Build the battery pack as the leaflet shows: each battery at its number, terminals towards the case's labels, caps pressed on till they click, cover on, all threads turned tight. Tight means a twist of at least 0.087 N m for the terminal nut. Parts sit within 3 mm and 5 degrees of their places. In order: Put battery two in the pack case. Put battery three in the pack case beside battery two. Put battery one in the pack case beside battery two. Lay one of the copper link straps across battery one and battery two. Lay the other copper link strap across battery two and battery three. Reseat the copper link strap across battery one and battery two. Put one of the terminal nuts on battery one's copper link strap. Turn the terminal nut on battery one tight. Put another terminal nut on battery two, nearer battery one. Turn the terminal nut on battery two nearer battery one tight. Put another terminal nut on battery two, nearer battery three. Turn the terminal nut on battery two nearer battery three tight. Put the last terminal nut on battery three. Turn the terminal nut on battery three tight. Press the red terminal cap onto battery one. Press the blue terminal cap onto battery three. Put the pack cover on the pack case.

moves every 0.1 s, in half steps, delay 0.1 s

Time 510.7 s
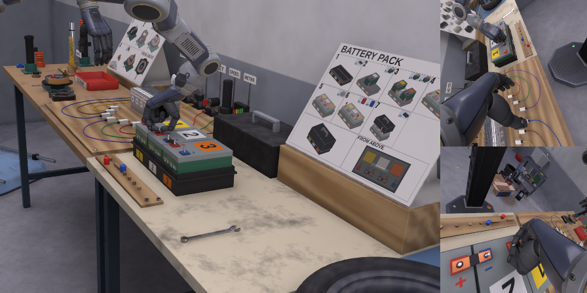C519 R466609582500600500406500535000t517535605i519555608m506544566r490540559l479540553e466515519 L401571657481597518430474566085t515503624i521403625m504403625r488402622l473406607e320533666

R501500496500594500500
R499500496500592500500
R499500496502592500500m500501499r499501499l500501499
R498500498502594500500
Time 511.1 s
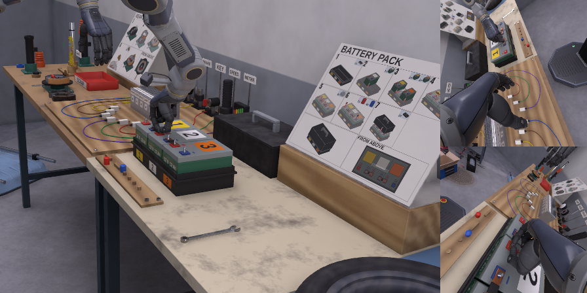C519 R466608582500600499451501587000t517535605i519555608m506544563r490541557l479541551e467508503 L401571656481597518430474566085t515503624i521403625m504403625r488402622l473406607e320533666

R496500497500592500500
R494500497500576500500r500502499
R496498499500556498500e498466548
R496500499500544498500
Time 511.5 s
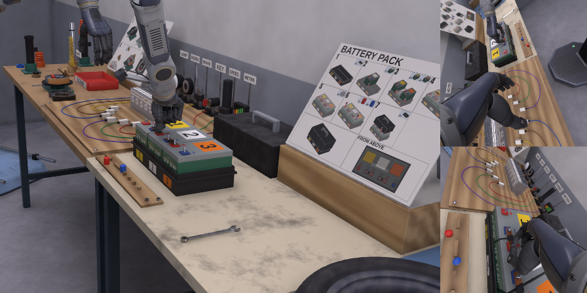C519 R467608581499600500515500599000t517535605i519555608m506545563r490542556l478542551e467496508 L401571656481597518430474566085t515503624i521403625m504403625r488402622l473406607e320533666

R496500499498540500500e500496526
R496500499498550500500e501508520
R496500499500572498500e504538503
R494500499500586498500e503582480
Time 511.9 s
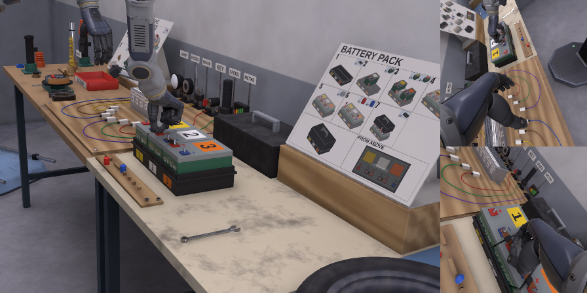C519 R467608581500600501556500583000t517535605i519555608m506545563r490543556l478542550e467497512 L401571656481597518430474566085t515503624i521403625m504403625r488402622l473406607e320533666

R494500499498592500500e498612473
R494500499498592502500
R494500499498592502500
R494500501498592500500t501506499i501493496e484566558
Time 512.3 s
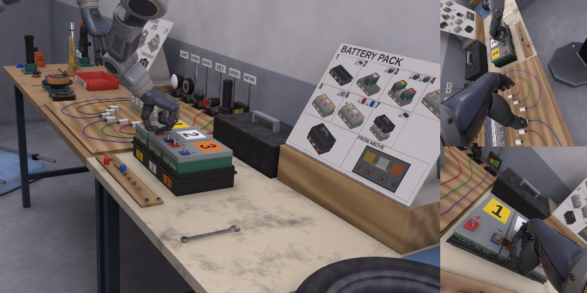C519 R466608580499600500596500528000t517535605i519556609m506545563r490543556l478542550e466518512 L401571656481597518430474566085t515503624i521403625m504403625r488402622l473406607e320533666

R494500501500594498500
R495500503500594500500e475556563
R496502501498592500500e477534567
R496502501498574500500
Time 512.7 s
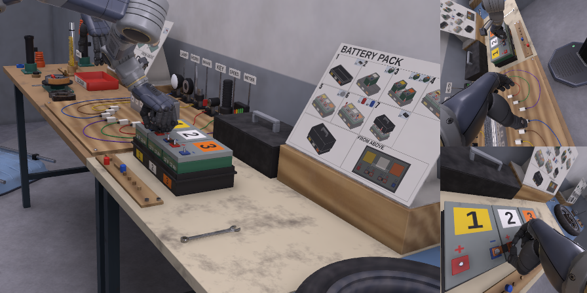C519 R466608580500600501591501458000t516536606i518556609m506545563r490543556l478542550e461529524 L401571657481597518430474566085t515503624i521403625m504403625r488402622l473406607e320533666

R496502501498538500500t502505498i502492494
R498502502500510500500
R498502500
hold
